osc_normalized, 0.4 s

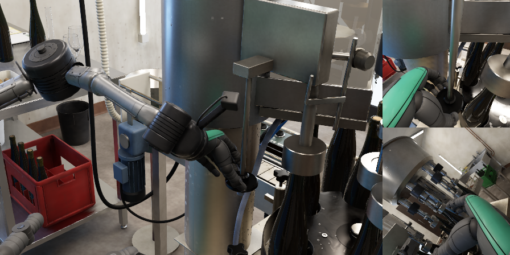R 453 -207 1392, 49 87 6, 87 -49 5, 96, tips 15 -12 123, 21 106 124, 4 106 125, -13 107 122, -28 104 102. L 637 207 1209, 59 1 -81, 2 -100 0, 54, tips 15 -13 124, 21 -81 126, 4 -83 125, -12 -78 122, -27 -79 109. Camera 563 -542 1680, -2 89 -45, 100 3 1

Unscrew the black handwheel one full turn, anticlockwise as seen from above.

[0.000, 0.000, 0.000, 0.000, 0.000, 0.000, -1.00, 0.000, 0.000, 0.000, 0.000, 0.000, 0.000, 0.000, 0.000, 0.000, 0.000, 0.000, 0.000, 0.000, 0.000, 0.000, 0.000, 0.000, -0.001, -0.001, 0.002, 0.415, 0.18, 0.000, 0.000, 0.000, 0.000, 0.000, 0.000, 0.000, 0.000, 0.000, 0.000, 0.000, 0.000, 0.000, 0.000, 0.000]
